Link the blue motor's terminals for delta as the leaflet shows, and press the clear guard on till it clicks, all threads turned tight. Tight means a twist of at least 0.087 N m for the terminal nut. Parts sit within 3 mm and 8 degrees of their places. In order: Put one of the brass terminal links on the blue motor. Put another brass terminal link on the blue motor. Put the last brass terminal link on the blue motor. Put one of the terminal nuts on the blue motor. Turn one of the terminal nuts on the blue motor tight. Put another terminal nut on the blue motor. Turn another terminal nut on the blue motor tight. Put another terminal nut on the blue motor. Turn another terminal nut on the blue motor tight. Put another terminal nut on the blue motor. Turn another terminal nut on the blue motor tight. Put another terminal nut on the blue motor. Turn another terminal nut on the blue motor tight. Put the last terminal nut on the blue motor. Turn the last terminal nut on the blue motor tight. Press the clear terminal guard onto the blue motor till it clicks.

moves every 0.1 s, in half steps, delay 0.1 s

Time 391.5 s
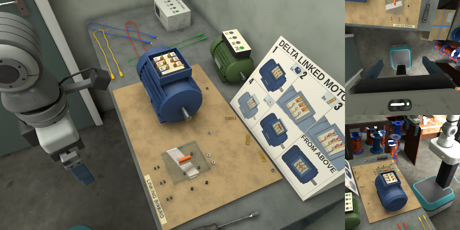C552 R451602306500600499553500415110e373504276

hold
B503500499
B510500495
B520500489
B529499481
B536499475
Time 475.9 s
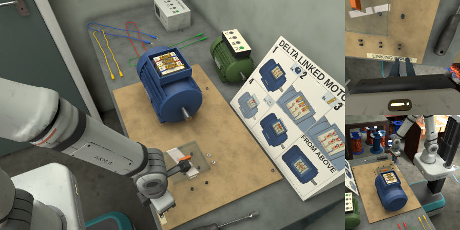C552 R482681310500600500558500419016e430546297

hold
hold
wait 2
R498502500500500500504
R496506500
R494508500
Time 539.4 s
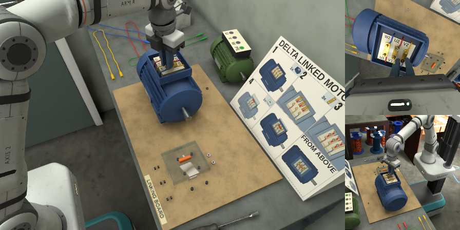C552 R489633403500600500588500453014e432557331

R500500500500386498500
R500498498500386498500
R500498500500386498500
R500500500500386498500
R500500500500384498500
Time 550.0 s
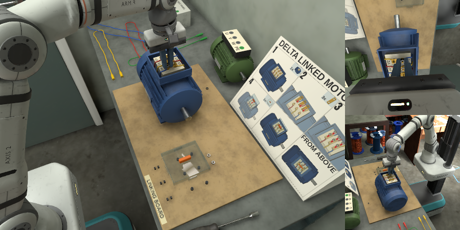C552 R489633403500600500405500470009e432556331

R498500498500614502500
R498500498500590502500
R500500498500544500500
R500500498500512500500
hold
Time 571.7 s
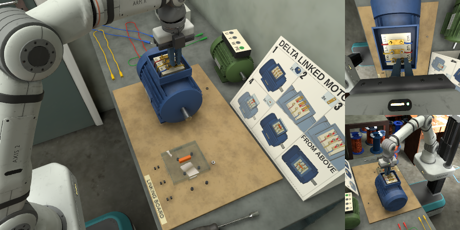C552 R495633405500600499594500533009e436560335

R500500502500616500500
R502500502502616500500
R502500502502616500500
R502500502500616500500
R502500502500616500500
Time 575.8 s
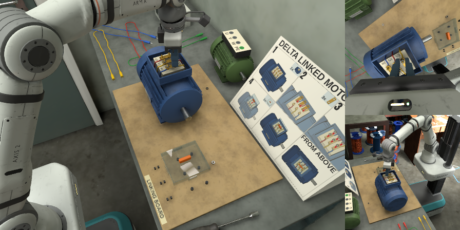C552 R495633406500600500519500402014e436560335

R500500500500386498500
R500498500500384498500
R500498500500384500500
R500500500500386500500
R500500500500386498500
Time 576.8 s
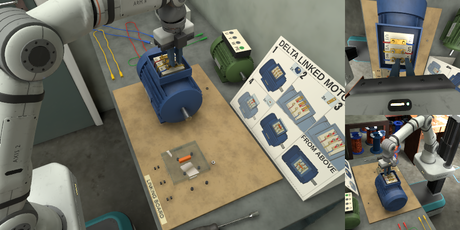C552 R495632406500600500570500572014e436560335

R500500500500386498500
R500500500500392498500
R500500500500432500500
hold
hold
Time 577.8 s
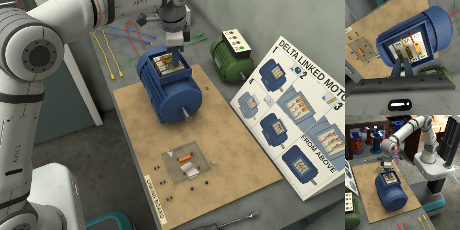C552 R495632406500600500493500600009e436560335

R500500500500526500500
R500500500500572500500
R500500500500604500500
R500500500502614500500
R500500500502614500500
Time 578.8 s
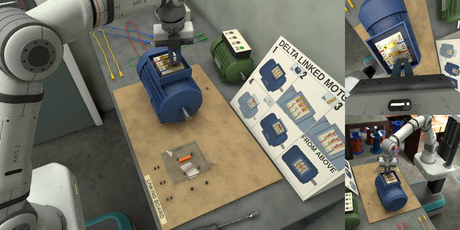C552 R495633405500600499599500487009e436560335

R502500502502614500500
R502500502502616500500
R502500502502616502500
R502500502500614502500
R502500502500614500500
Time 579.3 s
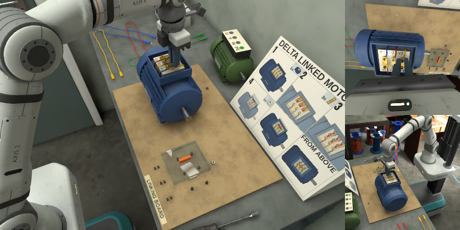C552 R495633406500600500544500410009e436560335

R504500500500616500500
R504500500502616500500
R504500500500614500500
R504500500500614500500
R504500500500614500500
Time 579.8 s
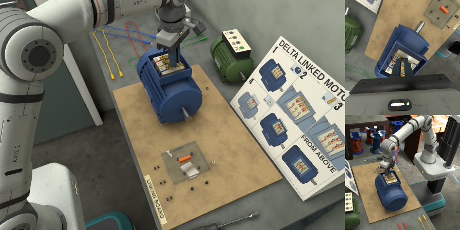C552 R495633406499600500433499426009e436560335

R502500498500616500500
R502500498500616500500
R502500498500614500500
R502500498498614500500
R502500498498590500500
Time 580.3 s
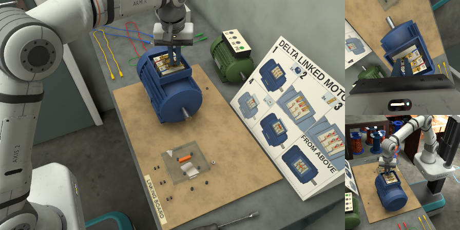C552 R495633406500600501401500515009e436560335

R502500498500544500500
hold
hold
R500500498500498500510
R500500498500498500505
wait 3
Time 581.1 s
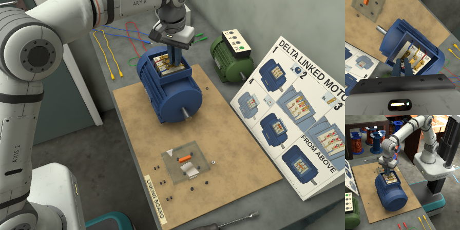C552 R495633406500600501410500544009e436560335

hold
hold
R500500500
R500500500500492500500
R500500500500452500500
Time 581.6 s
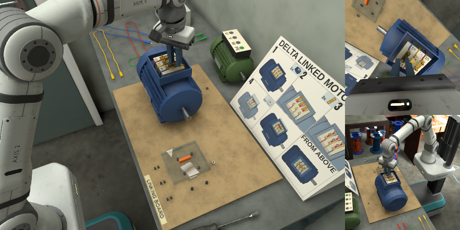C552 R495633406500600500410500543014e436560335

R500500500500408498500
R500498500500388498500
R498498500500386500500
R500500500500386500500
R500500500500386498500
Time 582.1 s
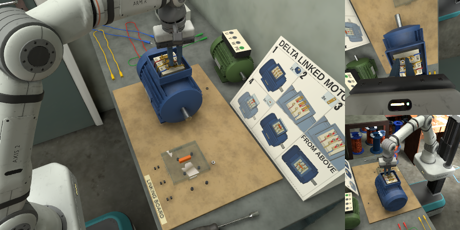C552 R495633406500600500410500456014e436560335

R500498500500384498500
R500498500500384500500
R500500500500386500500
R500500500500386498500
R498498500500384498500
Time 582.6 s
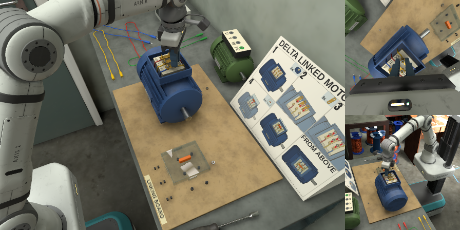C552 R495633406500600500497500400014e436560335

R500500500500384500500
R500500500500386500500
R500500498500386498500
R500498498500386498500
R500498500500386498500
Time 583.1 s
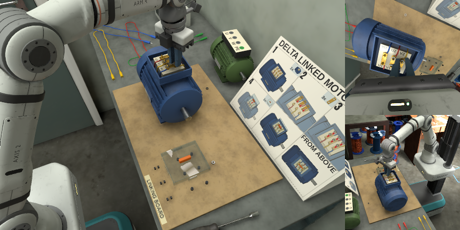C552 R495633406500600500582500442014e436560335

R500500500500384500500
R498500500500384500500
R500500500500386498500
R500498500500386498500
R500498500500384498500
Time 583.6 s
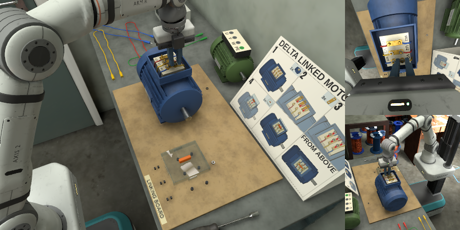C552 R495633406500600500584500555014e436560335

R500500500500384498500
R500500500500386500500
R500498500500394500500
R500500500500434500500
R500500500500476500500
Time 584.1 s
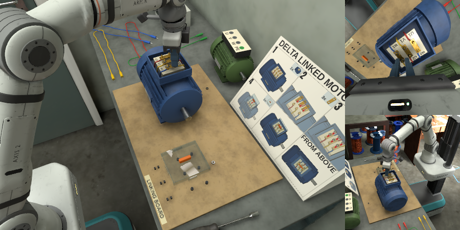C552 R495633406500600500503500600014e436560335

hold
hold
R498500500500502500486
hold
R500498500
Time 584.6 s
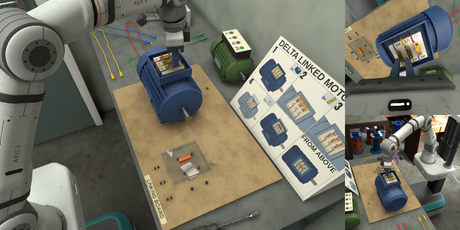C552 R495633406500600500493500600014e436560335

hold
R500498500500508500500
R500498500502548500500
R500498500500590500500
R500498500500610500500
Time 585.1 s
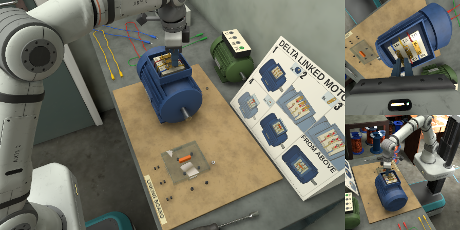C552 R495633406500600500518500598009e436560335

R500498500500614500500
R500498500500616500500
R500498500500616500500
R500498500500614502500
R500498500500614502500
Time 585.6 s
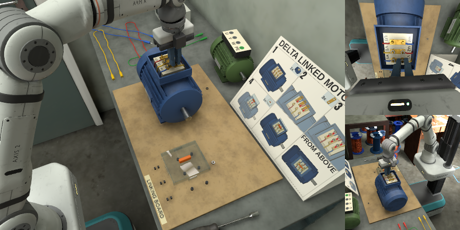C552 R495633406500600500592500540009e436560335

R500498500500616500500
R502498500500616500500
R502498500500614500500
R502498500502614500500
R502498500502616500500
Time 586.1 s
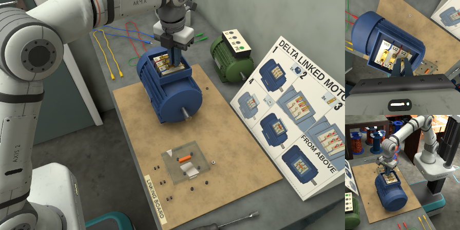C552 R495633406500600499571500429009e436560335

R502498500500616502500
R502500500500614502500
R502500500500614500500
R502500500500616500500
R502500500500616500500
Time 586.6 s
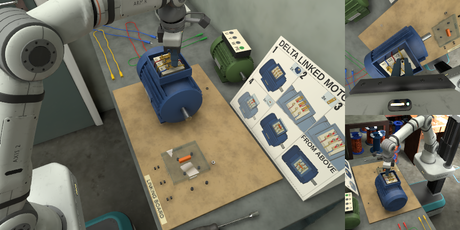C552 R495633406499600500470500405009e436560335

R502500500500616500500
R502500500500614500500
R502500500500614500500
R502500500500616500500
R502500500500616500500
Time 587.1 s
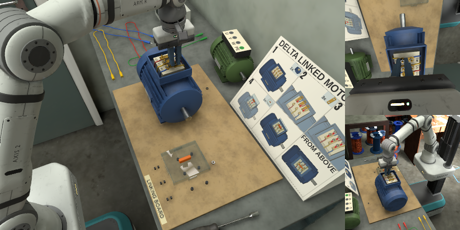C552 R495633406500600500401500483009e436560335

R502500500500606500500
R502500500500566500500
R502500500500524500500
hold
hold
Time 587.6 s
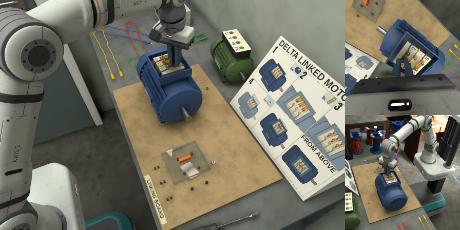C552 R495633406500600500410500544009e436560335

R502500500500498500510
R502500500500498500505
hold
hold
R498500498500492500500
R498498498500452500500
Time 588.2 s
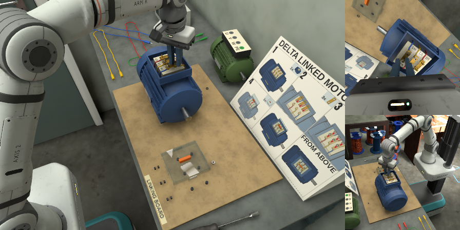C552 R495633406500600500410500543014e436560335

R500498500500408498500
R500500500500388498500
R498500500500386500500
R500500500500386500500
R500500500500384500500
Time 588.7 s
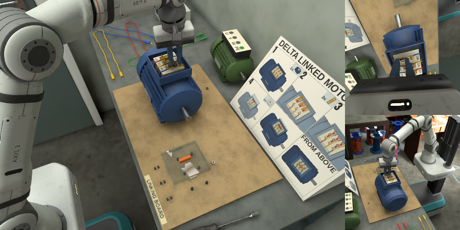C552 R495633406500600500410500457014e436560335

R500498500500384500500
R500498500500386498500
R500500500500386498500
R498500500500384500500
R500500500500384500500
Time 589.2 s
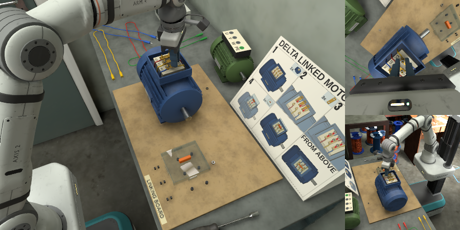C552 R495633406500600500486500401014e436560335

R500498498500386500500
R500498498500386498500
R500498500500386498500
R500500500500384500500
R500500500500384500500
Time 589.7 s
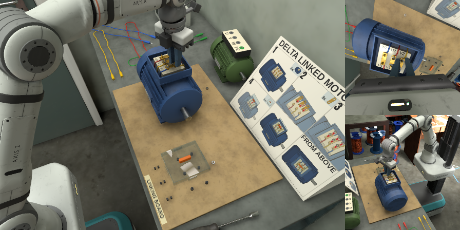C552 R495633406500600500581500442014e436560335

R500500500500386498500
R500498500500386498500
R500500500500384498500
R500500500500384498500
R498498500500386500500
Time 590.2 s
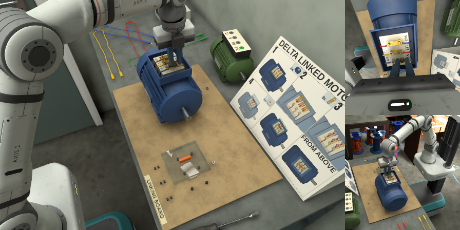C552 R495633406500600500589500545014e436560335

R498498500500386500500
R500500500500386498500
R500500500500394498500
R500500500500432500500
hold
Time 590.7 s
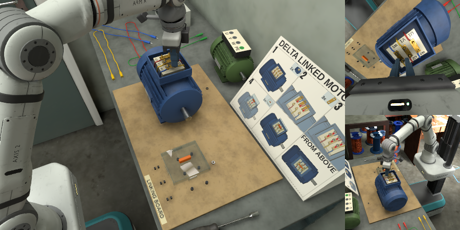C552 R495633406500600500504500600014e436560335

hold
hold
R500498500500500500486
hold
hold
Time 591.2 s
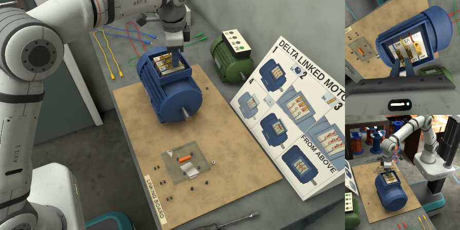C552 R495632406500600500493500600010e436560335

hold
R500500500500526500500
R500500500500572500500
R500500500500604500500
R500500500500614500500
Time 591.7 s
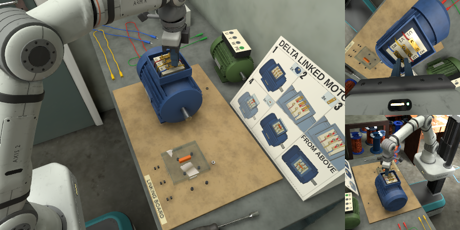C552 R495632406500600500528500596009e436560335

R500500500500616500500
R500500500500614502500
R500500502502614502500
R500500502500616500500
R500500502500616500500
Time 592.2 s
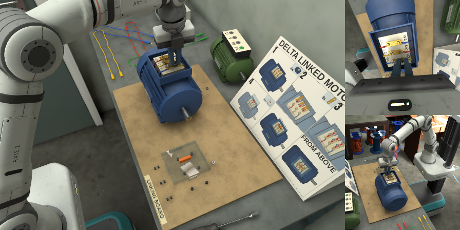C552 R495633405500600500600500508009e436560335

R500500502500614500500
R502500502502614500500
R502500502502614500500
R502500502500616502500
R502500502500616502500
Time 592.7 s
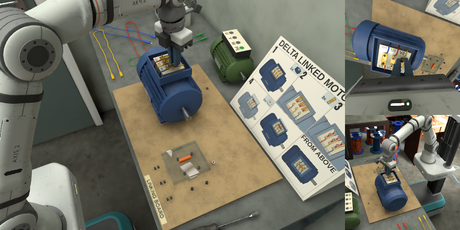C552 R495633406499600499553500415009e436560335

R502500502500614500500
R502500500500614500500
R504500500500616500500
R504500500500616500500
R504500500500614500500
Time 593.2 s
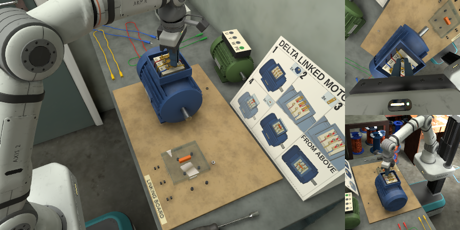C552 R495633406499600500450499414009e437561335

R502500500500614500500
R502500498500614498500
R502500498500614500500
R502500498500616500500
R502500498498616500500
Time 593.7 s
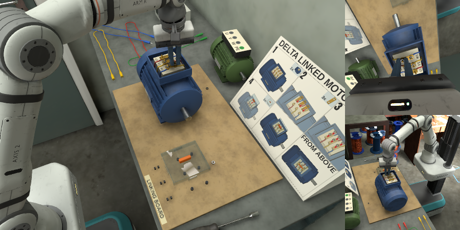C552 R495633406500600501400500493009e436560335

R502500498498588500500
R500500498500542500500
hold
hold
R500500498500500500510
